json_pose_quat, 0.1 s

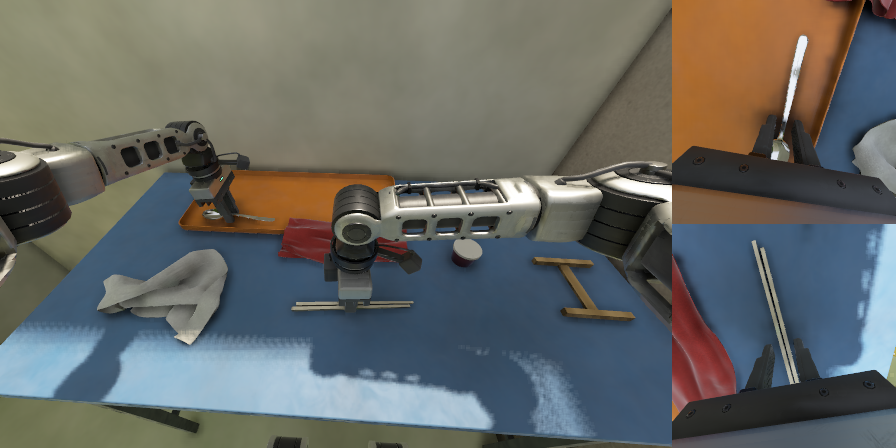R 356 -12 37, 0 0 -100, -100 -6 0, 28. L 587 294 22, 0 -14 -99, -100 1 0, 23. Base. Camera 121 4 466, 70 3 -71, 4 -100 0
{"right": {"position": [0.356, -0.012, 0.037], "rotation": [0.000, 0.729, -0.684, -0.002], "gripper": 0.028}, "left": {"position": [0.587, 0.294, 0.022], "rotation": [0.051, 0.700, -0.710, 0.048], "gripper": 0.023}, "base": [0.000, 0.000, 0.000]}

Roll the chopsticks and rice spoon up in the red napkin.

{"right": {"position": [0.357, -0.012, 0.025]}, "left": {"position": [0.588, 0.294, 0.032], "rotation": [0.049, 0.701, -0.710, 0.047], "gripper": 0.031}}
